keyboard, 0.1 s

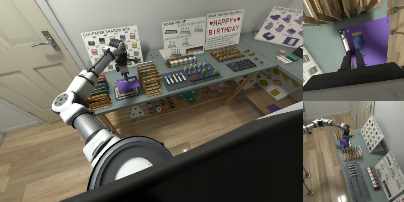R -173 535 562, 1 100 2, 32 1 -95, 15. Base. Camera 641, 0 82 57, 100 0 0

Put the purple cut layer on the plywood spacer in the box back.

> a7 f4 w5 x15
